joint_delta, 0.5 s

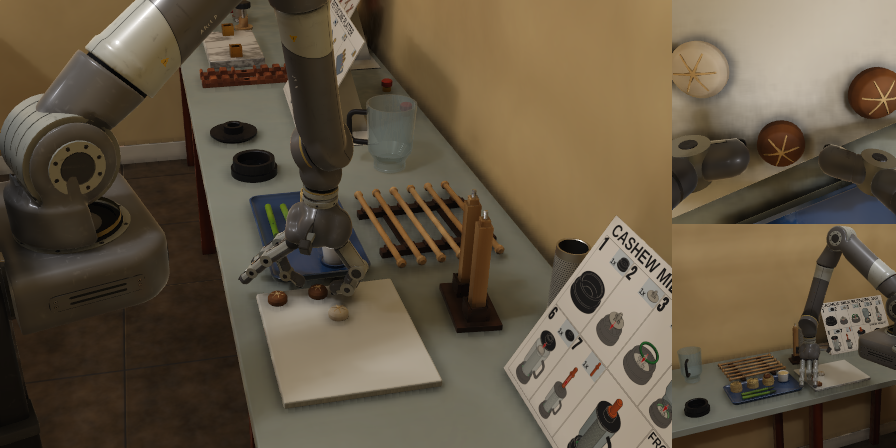R joints -6 46 10 120 -25 19 -107, 479 125 828, -3 2 -100, -71 71 4, 45, tips 0 -35 158, 30 124 157, 0 34 160, -30 125 157. Torso joints 847. Base. Camera -104 -1016 1672, 42 77 -49, 88 -48 0

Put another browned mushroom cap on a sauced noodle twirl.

R493515492496499482510498t500502500i500500500m500498500r500500500 B500500500
